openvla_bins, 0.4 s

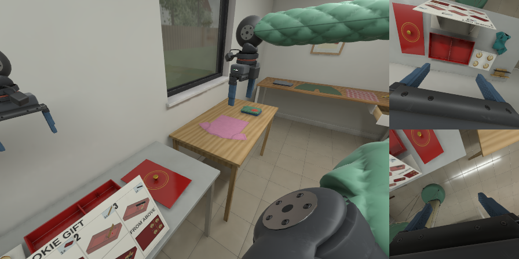R 171 -117 598, 0 86 51, 71 -35 61, 110. L -499 22 486, 0 86 51, -60 40 -69, 110. Base. Head -45 30. Camera 1590, 0 -86 -51

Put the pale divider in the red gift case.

128 128 128 128 128 128 255 74 183 117 128 89 104 213 128 128 128 128 128
